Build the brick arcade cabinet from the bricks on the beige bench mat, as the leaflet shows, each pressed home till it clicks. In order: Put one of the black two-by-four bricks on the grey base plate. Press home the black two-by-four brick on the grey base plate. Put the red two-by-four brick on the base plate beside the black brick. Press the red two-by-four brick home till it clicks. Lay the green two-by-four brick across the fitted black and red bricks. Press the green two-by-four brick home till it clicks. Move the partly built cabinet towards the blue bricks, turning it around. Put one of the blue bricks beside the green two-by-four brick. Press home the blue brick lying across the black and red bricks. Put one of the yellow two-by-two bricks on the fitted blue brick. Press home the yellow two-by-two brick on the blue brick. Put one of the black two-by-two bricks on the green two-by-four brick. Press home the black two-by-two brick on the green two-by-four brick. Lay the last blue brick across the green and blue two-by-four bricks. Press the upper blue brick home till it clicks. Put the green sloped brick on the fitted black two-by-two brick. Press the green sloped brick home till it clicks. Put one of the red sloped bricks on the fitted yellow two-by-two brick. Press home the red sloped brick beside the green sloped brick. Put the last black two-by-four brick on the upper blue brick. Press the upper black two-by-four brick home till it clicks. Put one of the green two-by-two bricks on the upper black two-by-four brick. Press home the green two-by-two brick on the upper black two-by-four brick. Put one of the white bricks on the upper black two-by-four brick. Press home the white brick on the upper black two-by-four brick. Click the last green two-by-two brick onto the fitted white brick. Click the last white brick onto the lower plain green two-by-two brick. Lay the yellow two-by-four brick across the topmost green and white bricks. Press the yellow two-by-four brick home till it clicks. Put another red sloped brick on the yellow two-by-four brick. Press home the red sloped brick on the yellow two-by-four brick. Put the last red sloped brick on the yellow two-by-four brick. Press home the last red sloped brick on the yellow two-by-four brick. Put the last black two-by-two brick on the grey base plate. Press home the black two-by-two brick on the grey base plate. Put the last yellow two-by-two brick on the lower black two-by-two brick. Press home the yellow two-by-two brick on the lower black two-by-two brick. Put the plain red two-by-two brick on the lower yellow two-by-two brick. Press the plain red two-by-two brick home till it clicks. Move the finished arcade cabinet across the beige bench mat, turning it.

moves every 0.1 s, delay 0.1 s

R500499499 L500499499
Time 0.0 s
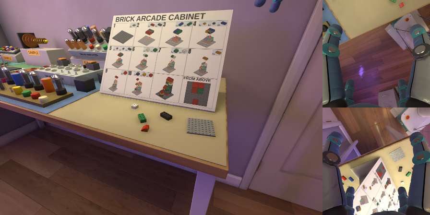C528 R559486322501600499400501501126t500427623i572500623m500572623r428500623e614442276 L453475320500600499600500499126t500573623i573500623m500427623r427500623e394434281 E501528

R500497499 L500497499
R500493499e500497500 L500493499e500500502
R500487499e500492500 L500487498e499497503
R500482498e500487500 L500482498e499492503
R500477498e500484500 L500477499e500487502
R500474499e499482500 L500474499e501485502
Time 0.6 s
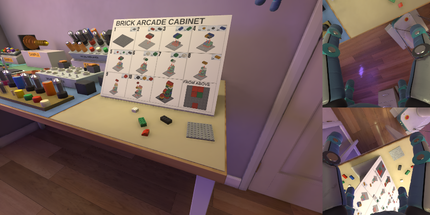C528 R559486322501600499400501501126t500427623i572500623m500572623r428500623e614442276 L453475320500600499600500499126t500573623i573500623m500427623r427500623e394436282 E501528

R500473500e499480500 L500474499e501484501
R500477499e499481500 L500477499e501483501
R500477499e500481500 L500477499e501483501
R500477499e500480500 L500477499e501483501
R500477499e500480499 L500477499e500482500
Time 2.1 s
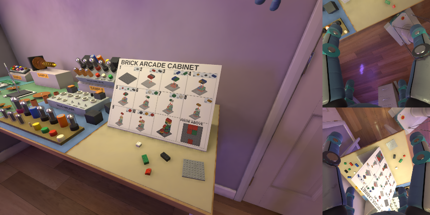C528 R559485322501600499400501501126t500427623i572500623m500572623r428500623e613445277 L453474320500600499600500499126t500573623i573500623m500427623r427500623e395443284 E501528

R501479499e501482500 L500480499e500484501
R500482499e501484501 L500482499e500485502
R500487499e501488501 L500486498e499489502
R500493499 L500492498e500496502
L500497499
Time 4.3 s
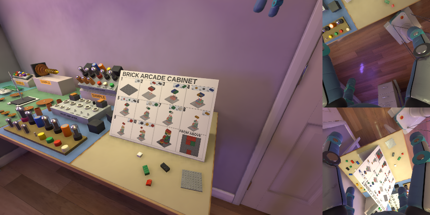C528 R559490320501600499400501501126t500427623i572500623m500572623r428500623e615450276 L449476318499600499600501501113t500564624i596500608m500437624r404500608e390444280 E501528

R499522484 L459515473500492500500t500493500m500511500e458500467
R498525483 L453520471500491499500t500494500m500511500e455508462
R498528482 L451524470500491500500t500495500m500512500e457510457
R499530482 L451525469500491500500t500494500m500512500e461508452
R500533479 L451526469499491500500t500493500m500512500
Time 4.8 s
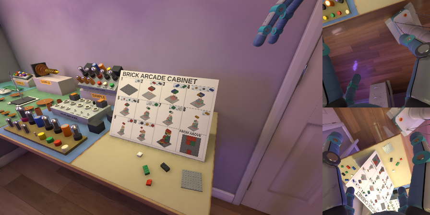C528 R559505312501600499400501501126t500427623i572500623m500572623r428500623e620456274 L426487304500600500599500516088t500554623i596500608m500452623r404500608e367446258 E501528

R499534478 L452526469500491500500t500492500m500512500
R498536478 L452526470500491500500t500492500m500512500
R499538477 L451527470500491500500t500492500m500512500
R499539476 L452527470500491500500t500490500m500512500
R499541475 L452528470500491500500t500488500m500513500
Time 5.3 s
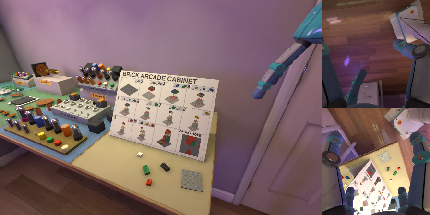C528 R558525300501600499400501501126t500427623i572500623m500572623r428500623e624465272 L399502287500600500594500533060t500542623i596500608m500469623r404500608e356447226 E501528

R498542474 L452528471500491500500t500488500m500506500
R498542474 L454528471500491501500t500487500m500506500
R499543474e503537494 L458526474500491501500t500488500
R499543475e504557486 L465522478500492500500t500492497i498500502m500515494r502500502
R499543475e502565479 L472518483500492500500t500495500i500500501m500501500r500500501
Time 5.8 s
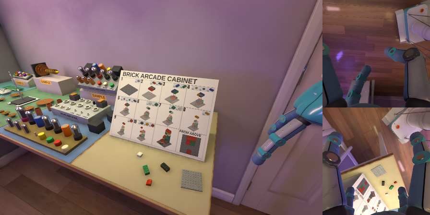C528 R557549286501600499400501501126t500427623i572500623m500572623r428500623e626485268 L375517272500600500588500548031t500523623i596500608m500479624r404500608e359441204 E501528

R499544473e500559475 L480515487500493500500
R499545473e499553471 L487510492500495500500m500494502
R499545473e497552465 Li501500499r499500499
R499544474e495550460 L499500499500499501500
R499544473e492547456
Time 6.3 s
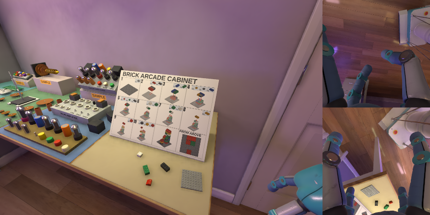C528 R557574272500600499400500501126t500427623i572500623m500572623r428500623e626515251 L367524267500600500583500556027t500520623i595500610m500480623r405500610e360440202 E501528

R499544473e492539457
R499542474
R499541475
R499541476
R498539477
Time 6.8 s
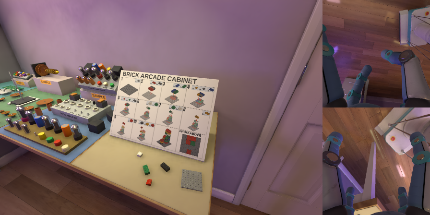C528 R556598258500600499400500501126t500427623i572500623m500572623r428500623e622529233 L367524267500600500583500556027t500520623i595500610m500480623r405500610e360440202 E501528

R499537478e492512484
R499535478e491510486
R499534479e490511484
R499531481e488514477
R499529482e488514476
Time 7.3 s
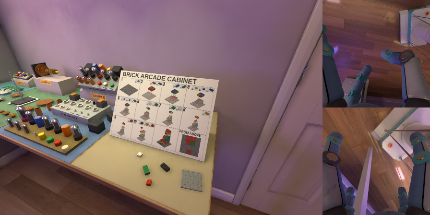C528 R555618246500600499400500501126t500427623i572500623m500572623r428500623e617536223 L368524267500600500583500556027t500520623i595500610m500480623r405500610e360440202 E501528

R499527483e490509491
R498525485e494502514 L500498500
R499521488e495499526
R500518490499500500500e494500520
R500513493e494502509
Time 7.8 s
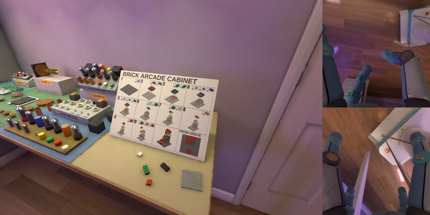C528 R555632238500600499400500501126t500427623i572500623m500572623r428500623e613538227 L368524267500600500583500556027t500520623i595500610m500480623r405500610e360440201 E501528

R500506496
hold
hold
hold
hold
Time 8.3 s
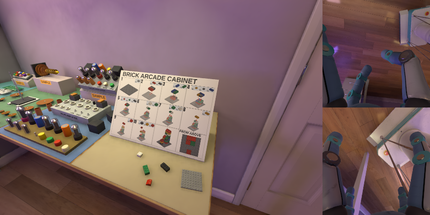C528 R555635237500600499400500501126t500427623i572500623m500572623r428500623e612539228 L368524267500600500583500556027t500520623i595500610m500480623r405500610e360440202 E501528

R500498499
R500497499 L500498499
R501498499
hold
hold
hold
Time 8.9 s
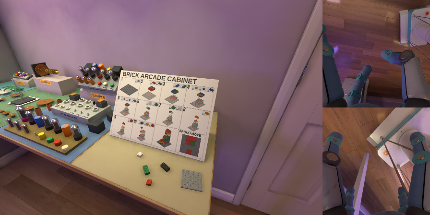C528 R555635237500600499400500501126t500427623i572500623m500572623r428500623e613538228 L368523267500600500583500556027t500520623i595500610m500480623r405500610e360440201 E501528

B500500499
B500500495
B500500488
B501500480
L501499500 B501499473
B501499467
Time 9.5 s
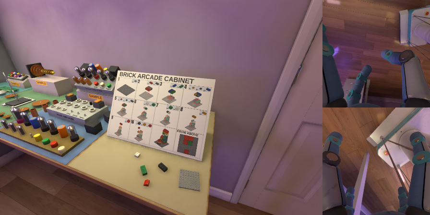C528 R555635237500600499400500501126t500427623i572500623m500572623r428500623e613539227 L368523267500600500583500556027t500520623i595500610m500480623r405500610e360440203 E501528

R500499500 B501499461
B501498455
B501498451
L500499500 B502497445
B502496440
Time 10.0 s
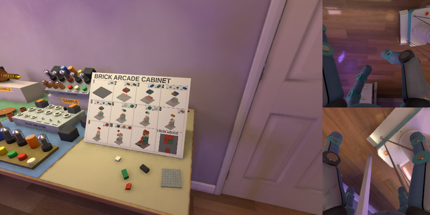C528 R555635237500600499400500501126t500427623i572500623m500572623r428500623e613539225 L368523267500600500583500556027t500520623i595500610m500480623r405500610e360440205 E501528

B502496435
R500499500500501500500 L500499500 B502495431
B502494428
L501499501 B502493425
B502492422
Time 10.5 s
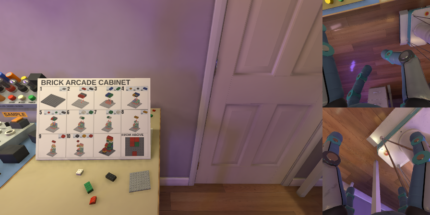C528 R555635236500600499400500502126t500427623i572500623m500572623r428500623e613538224 L368523268500600500583500556027t500520623i595500610m500480623r405500610e359441206 E501528

B502491420
B502490419
B502488417
B503487416
B503486415
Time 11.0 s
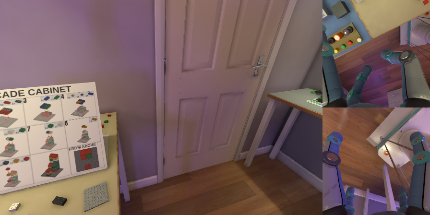C528 R555635236500600499400500502126t500427623i572500623m500572623r428500623e613539224 L368523268500600500583500556027t500520623i595500610m500480623r405500610e359441207 E501528

B504484417
L500499500 B505483416
B505482420
R501499500 B505482423
B506480425
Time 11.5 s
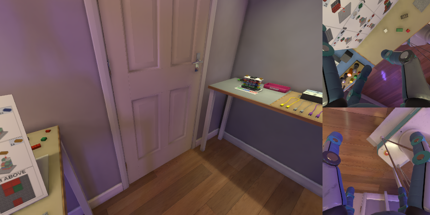C528 R555635236500600499400500502126t500427623i572500623m500572623r428500623e613538224 L368523268500600500583500556027t500520623i595500610m500480623r405500610e359441207 E501528

B506479431
B505479438
L500498499 B503478438
B503476439
B503475442
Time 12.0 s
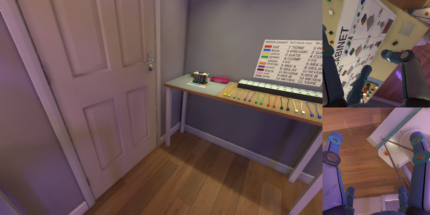C528 R555634236500600499400500502126t500427623i572500623m500572623r428500623e614538225 L368523268500600500583500556027t500520623i595500610m500480623r405500610e360441206 E501528

B502475446
L500499499 B501474451
B501473457
B500472463
B499471469
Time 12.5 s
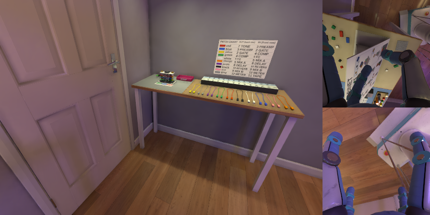C528 R555635236500600499400500502126t500427623i572500623m500572623r428500623e613538226 L368523268500600500583500556027t500520623i595500610m500480623r405500610e360441204 E501528

B499471470
R499499500 B499470476
R500499501 L500499500 B498469484
B497469489
hold
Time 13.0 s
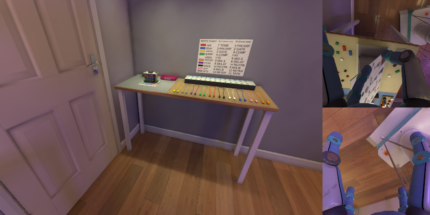C528 R555634236500600498400500502126t500427623i572500623m500572623r428500623e613538226 L368523267500600500583501556027t500520623i595500610m500480623r405500610e360440201 E501528

hold
hold
hold
hold
R500499500500499500500
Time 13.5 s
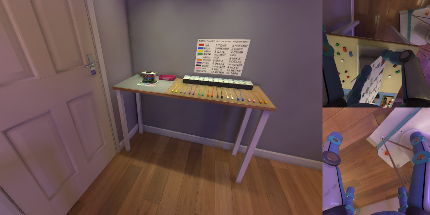C528 R555634236500600498400500502126t500427623i572500623m500572623r428500623e613538227 L368523267500600500583500556027t500520623i595500610m500480623r405500610e360440201 E501528

L500499498
hold
hold
B500500500
B502500503
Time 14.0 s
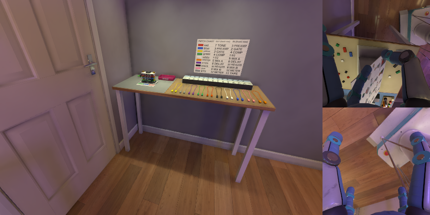C528 R555634237500600498400500501126t500427623i572500623m500572623r428500623e613538229 L368523267500600500583500556027t500520623i595500610m500480623r405500610e360440201 E501528

B503500507
B507500513
B513500525
L500499500 B518501538
L499500501 B522501547
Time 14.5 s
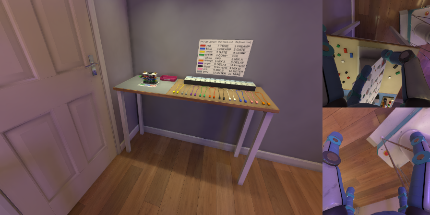C528 R555635237500600499400500501126t500427623i572500623m500572623r428500623e613538230 L368523267500600500583500556027t500520623i595500610m500480623r405500610e360440201 E501528

B528502553
R500499500 B533503559
L499499501 B537504564
B540504568
L500499499 B544505571
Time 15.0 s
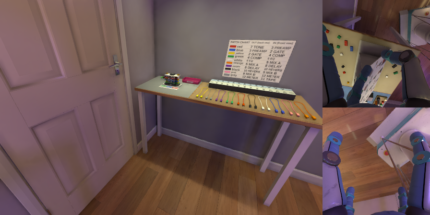C528 R555634237500600498400500501126t500427623i572500623m500572623r428500623e613538233 L368523267500600500583500556027t500520623i595500610m500480623r405500610e360440200 E501528

B548507573
B552507574
B553507573
B555508575
B557509573
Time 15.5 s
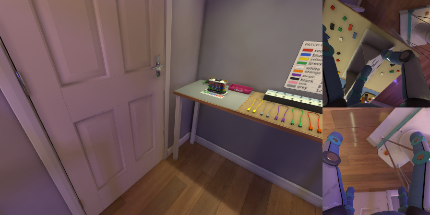C528 R555635237500600498400500501126t500427623i572500623m500572623r428500623e612538235 L368524267500600500583500556027t500520623i595500610m500480623r405500610e361440199 E501528

B559511566
B558509566
B560510569
B561512566
B561513565
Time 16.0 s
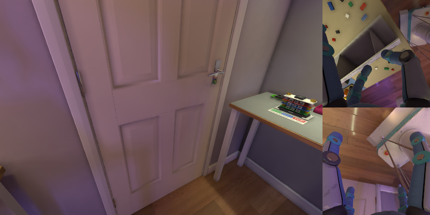C528 R555635237500600499400500501126t500427623i572500623m500572623r428500623e611539236 L368523267499600500583500556027t500520623i595500610m500480623r405500610e359440201 E501528

B559510566
B559511566
B558514561
B555514559
B554513560
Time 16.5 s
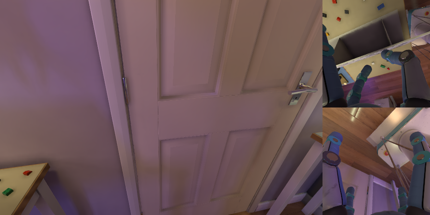C528 R555635237500600498400500501126t500427623i572500623m500572623r428500623e612538234 L368523267500600500583500556027t500520623i595500610m500480623r405500610e360440200 E501528

B552514556
B549516550
B546517548
B542517545
B539518539
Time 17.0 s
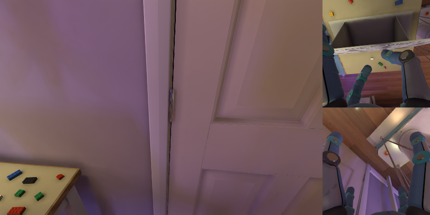C528 R555634237500600498400500501126t500427623i572500623m500572623r428500623e613538232 L368524267500600500583500556027t500520623i595500610m500480623r405500610e361440200 E501528

L501498499 B537519532
B534520528
B531520523
L501498499 B527520516
B524521509
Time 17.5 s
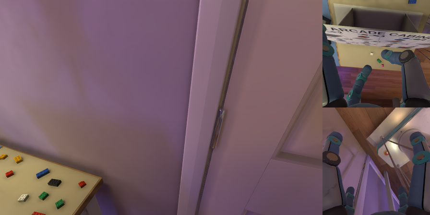C528 R555635237500600498400500501126t500427623i572500623m500572623r428500623e613538230 L368523267500600500583500556027t500520623i595500610m500480623r405500610e360440201 E501528

B520522503
B516522498
R500499499 B512522491
L501498498
hold
